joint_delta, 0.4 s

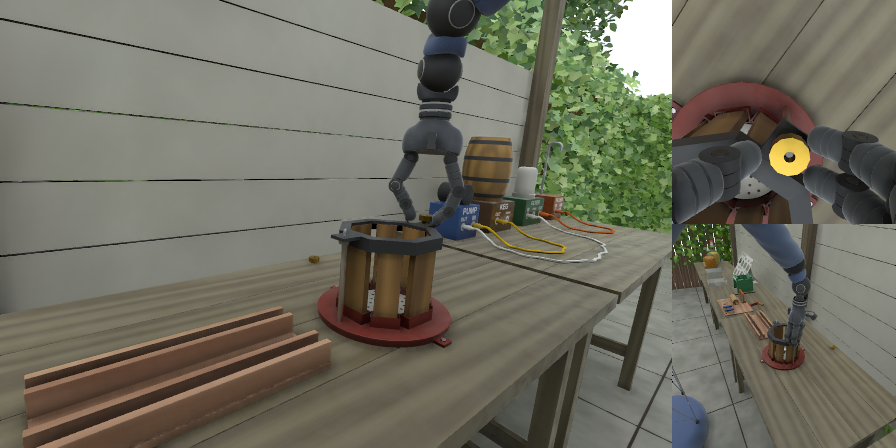R joints 3 131 -36 116 -45 24 -69, 435 -758 187, 0 0 -100, -100 -1 0, 31, tips 0 -28 176, 15 26 178, -15 25 178. Torso joints 642. Base. Camera 409 -43 297, 27 -94 -20, -96 -29 6

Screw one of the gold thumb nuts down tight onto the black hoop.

R460544478506580518060501t500500499i500500500m500500500 B500500500
